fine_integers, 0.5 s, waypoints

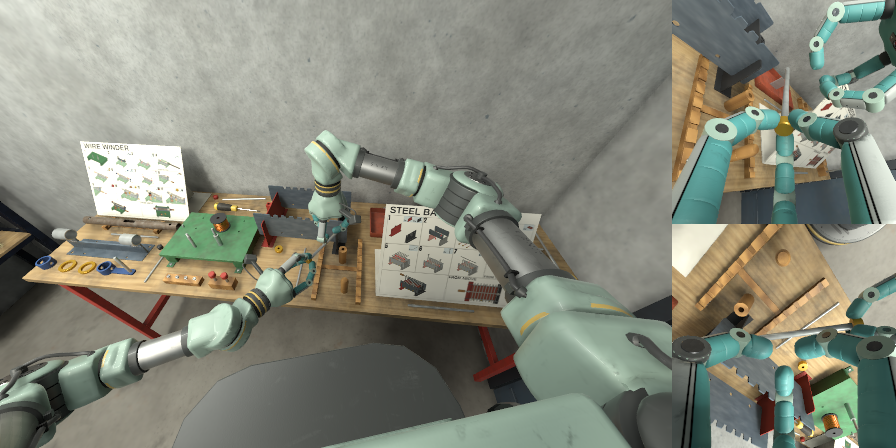R 530 -62 1043, -1 2 -100, -9 100 2, 24, tips 0 -20 133, 17 9 133, -17 10 133. L 473 4 1008, 68 -71 -17, 12 -12 99, 11, tips 0 13 146, 11 -7 145, -13 -6 146. Base. Camera 107 -12 1523, 68 -11 -72, -16 -99 0
53007,-6176,104316,1367,-31280,-335,2350,0,-1988,13258,1674,938,13254,-1740,1022,13281,47341,419,100793,16456,6649,5605,1103,0,1318,14600,1117,-654,14530,-1290,-644,14610,0,0,0

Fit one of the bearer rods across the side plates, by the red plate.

53004,-6211,107310,1463,-31224,-255,2375,0,-1954,13205,1654,878,13200,-1734,1008,13287,47329,427,100816,16437,6642,5609,1776,0,-1108,13037,-1613,932,12324,1859,1077,12114,17,32,2
